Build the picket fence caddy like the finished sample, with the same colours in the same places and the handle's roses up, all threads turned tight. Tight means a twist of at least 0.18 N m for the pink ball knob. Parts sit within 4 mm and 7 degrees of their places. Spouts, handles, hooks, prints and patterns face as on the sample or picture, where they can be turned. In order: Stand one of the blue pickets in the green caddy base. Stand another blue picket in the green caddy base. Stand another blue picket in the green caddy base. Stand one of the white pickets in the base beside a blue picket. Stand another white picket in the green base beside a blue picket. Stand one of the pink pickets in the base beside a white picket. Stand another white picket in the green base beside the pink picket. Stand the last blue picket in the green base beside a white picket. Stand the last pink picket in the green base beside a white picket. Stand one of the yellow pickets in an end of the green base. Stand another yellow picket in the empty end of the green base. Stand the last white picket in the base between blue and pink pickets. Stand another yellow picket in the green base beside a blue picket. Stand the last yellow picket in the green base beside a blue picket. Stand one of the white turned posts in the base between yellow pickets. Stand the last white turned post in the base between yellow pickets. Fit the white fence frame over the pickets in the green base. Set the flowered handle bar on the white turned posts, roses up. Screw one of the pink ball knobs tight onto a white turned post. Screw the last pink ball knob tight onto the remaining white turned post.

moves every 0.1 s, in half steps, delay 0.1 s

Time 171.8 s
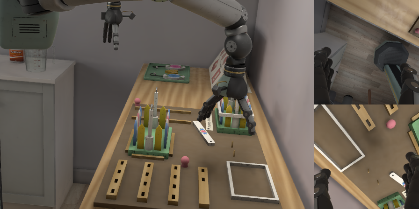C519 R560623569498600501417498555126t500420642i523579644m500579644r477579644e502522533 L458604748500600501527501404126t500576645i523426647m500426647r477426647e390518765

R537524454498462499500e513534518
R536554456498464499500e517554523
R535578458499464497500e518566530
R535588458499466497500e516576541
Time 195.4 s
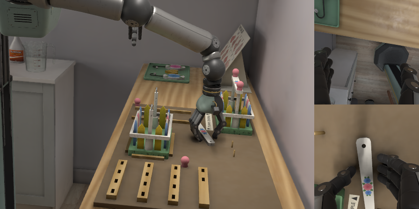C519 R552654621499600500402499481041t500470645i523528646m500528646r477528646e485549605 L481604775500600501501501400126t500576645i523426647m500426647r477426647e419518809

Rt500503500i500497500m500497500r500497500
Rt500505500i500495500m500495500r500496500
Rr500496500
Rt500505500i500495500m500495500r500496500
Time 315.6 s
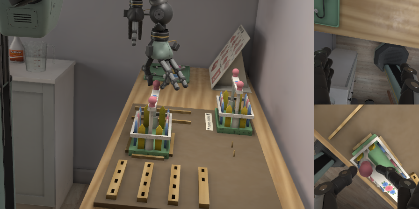C519 R506612627499600499577500436035t500473645i523602629m500525646r477602629e470502573 L481604775500600501501501400126t500576645i523426647m500426647r477426647e419518809

R496498498500506500500
R496498498502506501500t500505500m500496500
R496498498502506501500t500505500m500496500
R497498496500506500500t500505500
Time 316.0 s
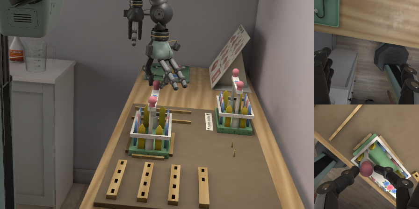C519 R505612627499600500574501433026t500478645i523602629m500521646r477602629e470502573 L481604776500600501501501400126t500576645i523426647m500426647r477426647e419518809

R499498497500506500500t500499500m500496501
R499498497500510500500t500499500
R497498496501526498500t500506498i500499501m500494498r500499501
R496500498501540498500t500516494i500496503m500481491r500496503
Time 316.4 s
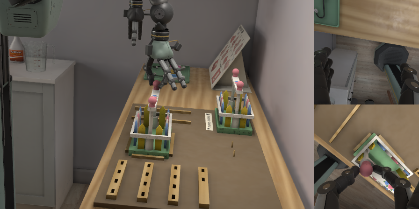C519 R506611627499600500569501427023t500477645i523602629m500518647r477602629e470502573 L481604776500600501501501400126t500576645i523426647m500426647r477426647e419518809

R496500498500554500500t500524490i500494505m500470484r500494505
R496498498500562500500t500525489i500494505m500468482r500494505
R497498496498566499500i500494505m500468482r500494505
R497498496500568500500i500494505m500467482r500494505
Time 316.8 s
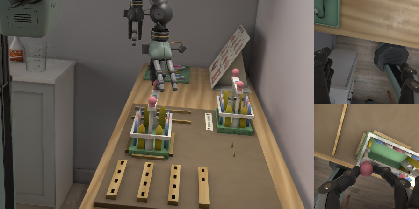C519 R505612627499600500533500406018t500481644i523597634m500517646r477597634e471505571 L481604776500600501501501400126t500576645i523426647m500426647r477426647e419518809

R496498498500568500500i500493505r500493505
R496498498500568500500i500493504r500493504
R496498498500566500500i500493504r500493504
R497498496500568500500i500493504r500493504
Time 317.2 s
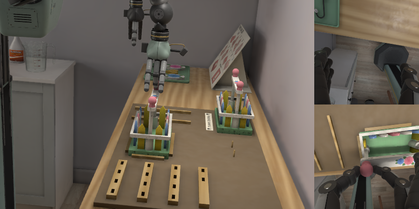C519 R505612627499600500484500401018t500481644i523588639m500517646r477589639e471508570 L481604776500600501501501400126t500576645i523426647m500426647r477426647e419518809

R497498496499568497500i500493504r500493504e503506499
R495498497498564499500i500493504r500493504
R495498497500548500500
R496498498500500500500i500496502r500496502
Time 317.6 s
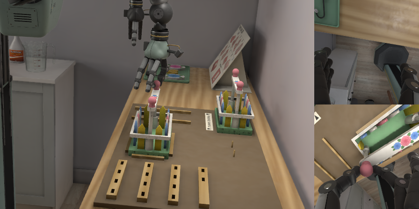C519 R505612627499600499440499420018t500481644i523581644m500517646r477581644e472510569 L481604776500600501501501400126t500576645i523426647m500426647r477426647e419517809

hold
R497498496
hold
hold
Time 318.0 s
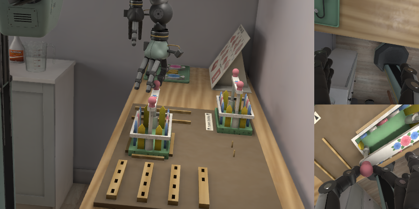C519 R505612627499600499444499417018t500481644i523578645m500517646r477578645e472510569 L481604776500600501501501400126t500576645i523426647m500426647r477426647e419517809

hold
R497498496500506500500t500527487m500462478
R497498496500512500500t500531484m500458473
R497498496500516500500t500531483m500457471
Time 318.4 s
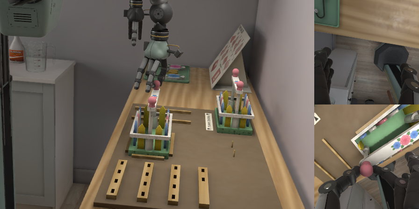C519 R505612627499600499441499419018t500481644i523578645m500517646r477578645e472510569 L481604776500600501501501400126t500576645i523426647m500426647r477426647e419517809

R497498496501522498500
R496498498501526498500
R496498498500526500500
R496498498500520500500
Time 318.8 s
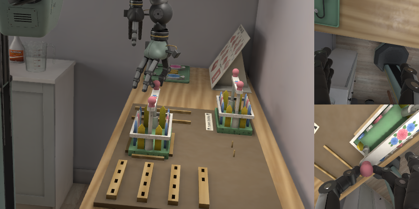C519 R505612627500600500429499429018t500482644i523578645m500517646r477578645e472511568 L481604775500600501501501400126t500576645i523426647m500426647r477426647e419517809

R496498498500514500500
R497498496500510500500
R497498496500510500500
R497498496500510500500
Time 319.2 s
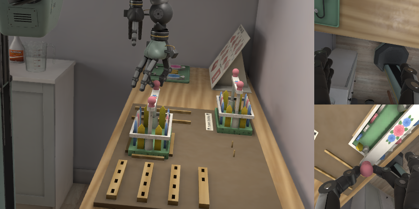C519 R505612627499600499423499436018t500482644i523578645m500517646r477578645e472512568 L481604776500600501501501400126t500576645i523426647m500426647r477426647e419517809

R496498498500498500500
hold
hold
hold
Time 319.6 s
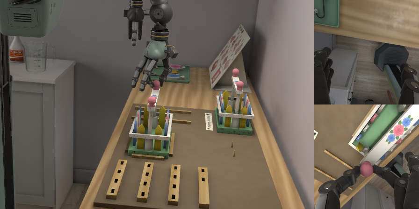C519 R505612627499600499423499436018t500482644i523578645m500517646r477578645e472512568 L481604775500600501501501400126t500576645i523426647m500426647r477426647e419517809

hold
hold
hold
hold
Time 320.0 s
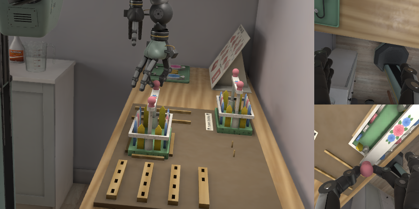C519 R505612627499600499423499436018t500482644i523578645m500517646r477578645e472512568 L481604775500600501501501400126t500576645i523426647m500426647r477426647e419517809

hold
hold
hold
R497498496500506500500
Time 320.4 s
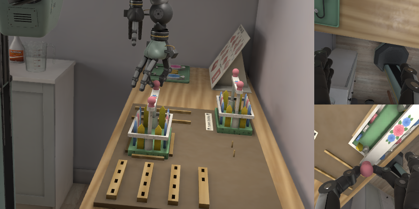C519 R505612627499600499423499436018t500482644i523578645m500517646r477578645e472512568 L481604775500600501501501400126t500576645i523426647m500426647r477426647e419517809

R497498496500510500500
R497498496501514498500
R496498498501516498500
R496498498500514500500
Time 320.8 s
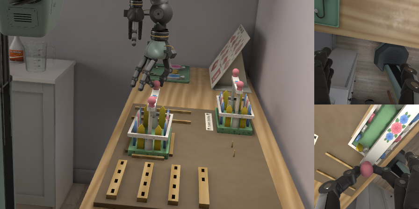C519 R505612627499600499418499443018t500482644i523578645m500517646r477578645e472512568 L481604776500600501501501400126t500576645i523426647m500426647r477426647e419517809

R497498496500512500500
R497498496500510500500
R497498496500508500500
hold
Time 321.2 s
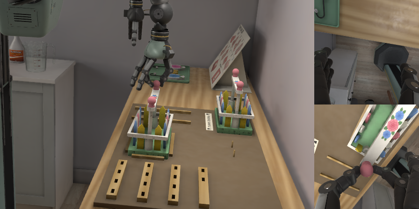C519 R505612627499600499414499449018t500482644i523578645m500517646r477578645e472513568 L481604776500600501501501400126t500576645i523426647m500426647r477426647e419517809

hold
R496498498
hold
hold
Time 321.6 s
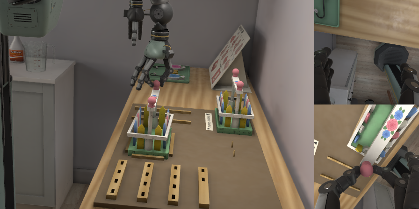C519 R505612627499600499413499450018t500482644i523578645m500517646r477578645e472513568 L481604776500600501501501400126t500576645i523426647m500426647r477426647e419517809

hold
hold
hold
hold
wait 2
